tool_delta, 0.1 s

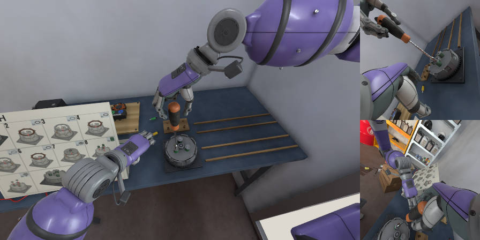R -15 269 276, 0 100 0, -100 0 -9, 44, tips 15 17 124, 24 76 125, 6 76 126, -10 40 66. L -135 444 250, -8 91 41, -58 29 -76, 70, tips 15 -4 125, 21 -89 125, 4 -89 125, -12 -90 122. Base. Camera 539, 0 74 68, 100 0 0

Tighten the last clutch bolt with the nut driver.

R500500501500500445499t500500500i500500500m500501500r500500500 L500500500500500500501t500499500i500500500m500499500r500500500 B500500500
